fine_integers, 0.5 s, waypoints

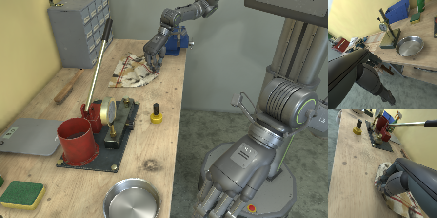R 379 -439 43, 2 0 -100, 99 12 2, 0, tips 18 46 149, 29 60 150, 8 61 149, -12 48 76, -25 47 69. L 729 265 139, 0 0 -100, -100 0 0, 114, tips 18 13 147, 25 -124 148, 5 -124 149, -15 -125 145, -33 -123 122. Camera 1015 423 619, -49 -62 -61, -78 62 0
37892,-43895,4326,20804,23382,153,0,1791,4598,14864,2890,6006,14960,808,6095,14918,-1181,4753,7626,-2523,4676,6862,72867,26500,13946,22217,-22204,-41,11420,1789,1258,14702,2510,-12407,14843,479,-12448,14911,-1495,-12533,14464,-3345,-12295,12239

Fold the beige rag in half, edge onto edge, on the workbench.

38259,-44440,5515,20803,23387,144,0,2367,9015,12581,2225,3884,13967,563,4127,13754,-1170,4851,7009,-2476,4758,6282,72859,26519,13947,22213,-22202,-23,11420,1789,1258,14702,2510,-12407,14843,479,-12448,14911,-1495,-12533,14464,-3344,-12295,12239
